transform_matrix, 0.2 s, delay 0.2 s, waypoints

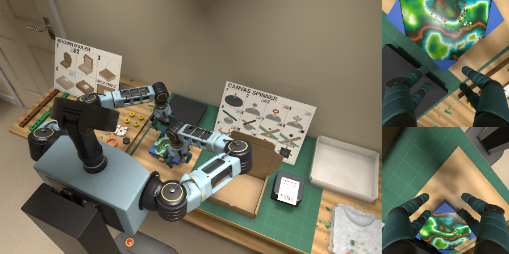R 401 -81 87, 0 0 -100, -71 71 0, 58, tips 18 -37 131, 19 37 131, -19 37 131, -19 -37 131. L 564 81 86, 0 0 -100, -71 71 0, 60, tips 18 37 131, 19 -38 131, -19 -36 131, -19 36 131. Base. Camera -266 -450 1270, 57 26 -78, 42 -91 0
right matrix: -0.708 -0.706 0.001 0.401 -0.706 0.708 0.002 -0.081 -0.002 0.001 -1.000 0.087; gripper: 0.058; thumb: 0.018 -0.037 0.131; index: 0.019 0.037 0.131; middle: -0.019 0.037 0.131; ring: -0.019 -0.037 0.131
left matrix: -0.707 -0.707 0.000 0.564 -0.707 0.707 0.000 0.081 0.000 0.000 -1.000 0.086; gripper: 0.060; thumb: 0.018 0.037 0.131; index: 0.019 -0.038 0.131; middle: -0.019 -0.036 0.131; ring: -0.019 0.036 0.131
base: 0.000 0.000 0.000

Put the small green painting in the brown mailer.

right matrix: -0.708 -0.706 -0.002 0.401 -0.706 0.708 0.001 -0.080 0.001 0.002 -1.000 0.089; gripper: 0.059; index: 0.019 0.038 0.131
left matrix: -0.706 -0.708 -0.002 0.564 -0.708 0.706 -0.001 0.080 0.002 0.001 -1.000 0.087; gripper: 0.059; middle: -0.019 -0.037 0.131; ring: -0.019 0.037 0.131
base: 0.000 0.001 0.000
